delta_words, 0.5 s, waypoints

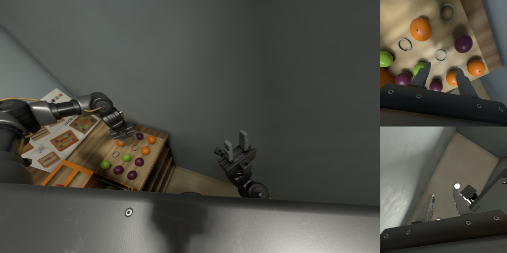R 122 301 158, -29 -94 19, -84 15 -51, 40. L -357 665 356, 0 100 -1, 89 1 45, 55. Base. Camera 782, 0 83 56, 100 0 0

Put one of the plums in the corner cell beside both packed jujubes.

R right 0 L right 17 down 14 away 65 tipaway 0 B500500500
